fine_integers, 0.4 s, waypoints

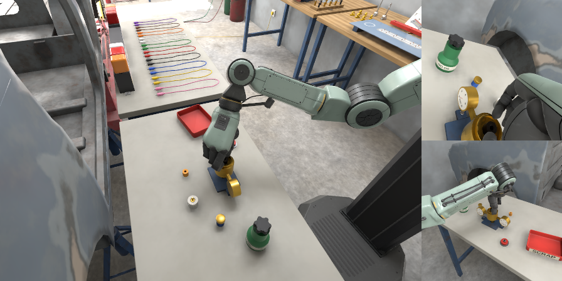R 665 -265 89, 0 0 -100, 79 62 0, 13, tips 22 33 129, 23 79 130, 8 52 90, -13 48 80. Camera 879 115 642, -28 -63 -73, -91 41 0
66512,-26508,8890,-13755,-28199,-24,1339,2187,3333,12872,2310,7941,13031,825,5223,8990,-1350,4820,7977

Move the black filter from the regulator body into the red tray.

66476,-26534,8781,-13772,-28204,-1,642,2187,3833,12872,2309,7447,13027,821,5223,9000,-1352,4820,7988
